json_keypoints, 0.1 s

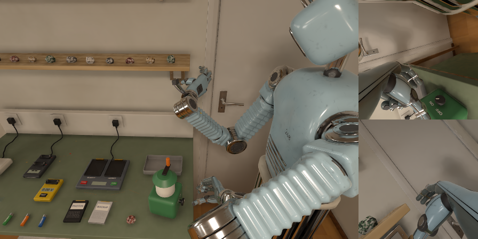R 375 -385 1260, 57 -81 -13, -78 -58 24, 108, tips 16 23 126, 25 155 127, 7 155 127, -11 156 122, -28 156 103. L 335 -10 902, 88 -4 -47, 23 91 35, 81, tips 16 -40 127, 25 -137 128, 7 -138 127, -9 -63 71, -20 -61 62. Camera 376 518 1609, 5 -84 -55, -100 -5 -1
{"right": {"points": [306.9, -287.9, 1275.0, 425.0, -348.1, 1244.4, 325.5, -422.6, 1275.0], "thumb": [16.1, 22.8, 126.3], "index": [24.9, 155.2, 127.3], "middle": [6.5, 155.1, 127.3], "ring": [-11.4, 155.8, 122.4], "little": [-27.9, 155.9, 103.0]}, "left": {"points": [229.3, -5.5, 959.0, 346.6, 35.6, 919.9, 323.2, -56.2, 884.4], "thumb": [16.0, -40.0, 127.5], "index": [25.3, -137.4, 127.7], "middle": [6.9, -138.0, 126.9], "ring": [-9.0, -62.6, 70.8], "little": [-20.4, -60.7, 61.8]}}

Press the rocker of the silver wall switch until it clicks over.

{"right": {"points": [333.7, -298.4, 1236.1, 442.0, -368.6, 1193.3, 341.2, -434.2, 1237.0], "middle": [6.6, 155.1, 127.3]}, "left": {"points": [225.4, 3.5, 977.4, 341.8, 40.5, 931.8, 317.7, -55.2, 906.5], "thumb": [16.1, -39.8, 127.1], "index": [25.3, -137.6, 127.7], "middle": [6.8, -138.2, 127.0], "ring": [-9.1, -62.6, 71.0], "little": [-19.8, -60.8, 61.8]}}
